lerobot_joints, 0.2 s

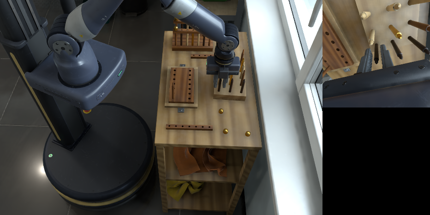R joints -23 53 74 0 52 89, 542 205 70, 0 0 -100, 91 41 0, 22. Torso joints 467. Base. Camera 749 -577 992, -31 51 -80, 88 47 -4
{"j1.pos": -23.1, "j2.pos": 53.4, "j3.pos": 74.2, "j4.pos": -0.3, "j5.pos": 52.3, "j6.pos": 88.9, "grip.pos": 20, "t1.pos": 466.7, "forward.pos": 0.0, "left.pos": 0.0, "turn_left.pos": 0.0}

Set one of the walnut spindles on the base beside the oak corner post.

{"j1.pos": -23.1, "j2.pos": 53.4, "j3.pos": 74.3, "j4.pos": -0.4, "j5.pos": 52.3, "j6.pos": 88.9, "grip.pos": 0, "t1.pos": 466.7, "forward.pos": -0.1, "left.pos": 0.1, "turn_left.pos": 0.0}
